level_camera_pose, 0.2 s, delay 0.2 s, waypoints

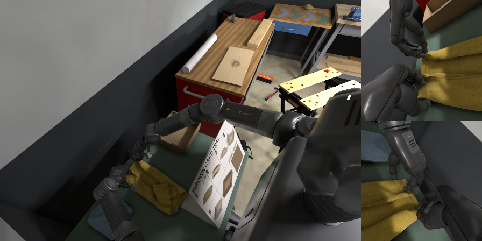R -243 840 442, 2 100 -5, -100 1 -6, 0, tips 15 45 122, 21 58 125, 4 55 124, -13 53 122, -27 55 109. L -305 869 352, -7 99 9, -3 9 -100, 33, tips 14 -23 124, 21 -71 125, 4 -71 126, -12 -71 122, -28 -73 110. Base. Camera 1689, -2 76 65, 100 2 0
R439710360502600495400501494000t500500500i500500500m500500500r500500500l500500500 L424717338493599509497509400033t500500500i500500500m500500500r500500500l500500500 B500500500

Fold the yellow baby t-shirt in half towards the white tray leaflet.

Rt501513494i499489496m500498499 L424718338493599509498509400033i499500500
